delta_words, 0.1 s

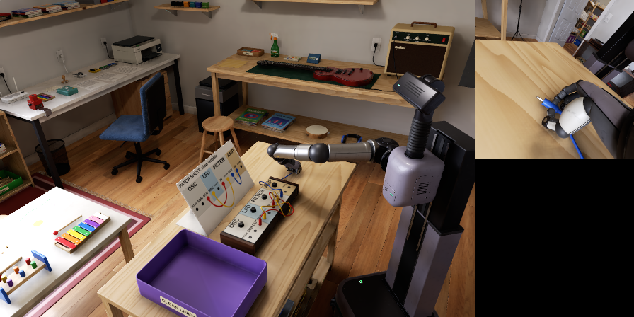R 254 1072 1600, 8 94 33, 97 0 -23, 1, tips 15 27 89, 16 45 90, 6 37 60, -8 34 54. Base. Camera 1068, -2 52 85, 100 4 0

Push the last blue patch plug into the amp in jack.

R right 1 down 1 near 1 tipaway 0 close 1t503523486i505480484m500500497r500500499 B500500500
